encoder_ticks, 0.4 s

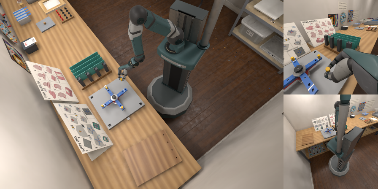R joints 39 38 144 -52 62, 426 -246 941, 67 15 -73, 10 -99 -10, 4, tips 15 33 124, 16 59 125, 7 45 64. Torso joints 722. Base. Camera 844 347 2100, -31 -30 -90, -57 82 -8
2489,2481,3688,1455,2756,4,15,33,124,16,59,125,7,45,64,722,0,0,2048

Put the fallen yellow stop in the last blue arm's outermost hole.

2385,2537,3664,1420,2759,0,17,51,118,19,42,119,7,45,63,722,0,0,2048
